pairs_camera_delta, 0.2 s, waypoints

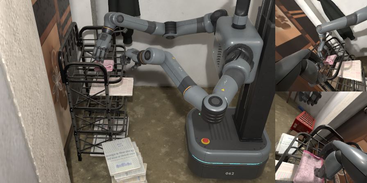R -191 -188 1752, -13 79 59, -38 51 -77, 40, tips 17 19 123, 26 75 125, 6 75 124, -15 76 121. L -36 -133 1551, -28 54 79, 61 74 -29, 24, tips 17 -27 123, 25 -67 125, 6 -67 125, -14 -67 121. Camera 1544, -1 -80 -59

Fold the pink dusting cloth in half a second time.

R: position x=-4 y=+19 z=+19 rotation rx=+0.5 ry=-3.0 rz=-2.2 thumb thumb_x=+0 thumb_y=+0 thumb_z=+0 index index_x=+0 index_y=-1 index_z=+0 middle middle_x=+0 middle_y=-1 middle_z=+0 ring ring_x=+0 ring_y=-1 ring_z=+0 | L: position x=+0 y=+0 z=+0 rotation rx=-0.1 ry=-0.2 rz=-0.1 grip=+1 thumb thumb_x=+0 thumb_y=+0 thumb_z=+0 index index_x=+0 index_y=+0 index_z=+0 middle middle_x=+0 middle_y=-1 middle_z=+0 ring ring_x=+0 ring_y=+0 ring_z=+0
